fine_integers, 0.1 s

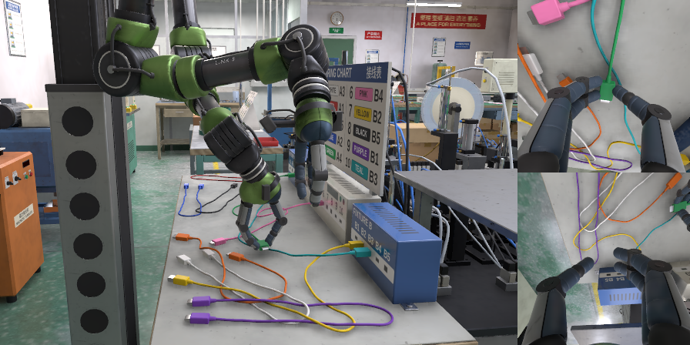R 317 -399 194, 1 -1 -100, 0 100 -1, 28, tips 0 -23 145, 12 22 147, -12 22 147. L 258 -189 31, -1 0 -100, 98 20 -1, 14, tips 0 21 144, 12 -10 147, -12 -11 146. Base. Camera 146 -1083 383, 12 97 -22, 99 -12 0
31721,-39945,19401,51,31313,-113,2768,0,-2277,14531,1151,2203,14682,-1152,2199,14681,25775,-18895,3148,-19798,-24305,44,1431,0,2070,14408,1152,-1035,14666,-1151,-1107,14643,0,0,0

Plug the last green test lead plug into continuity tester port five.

31721,-39933,19396,50,31313,-131,2773,0,-2282,14527,1152,2210,14677,-1152,2207,14676,26140,-18202,6190,-19139,-24794,233,10,0,-846,12924,1152,1454,13376,-1152,1184,13468,15,0,-2
